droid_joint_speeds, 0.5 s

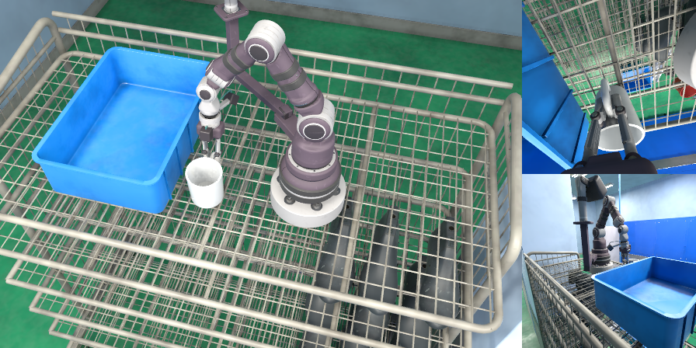R joints 39 25 -15 122 -16 33 -88, 163 -148 1248, 9 10 -99, -70 71 0, 9. Camera 445 551 2107, -32 -55 -77, -86 51 0

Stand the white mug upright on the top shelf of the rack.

[0.01, 0.03, 0.00, 0.00, -0.01, -0.03, -0.01, 1.00]
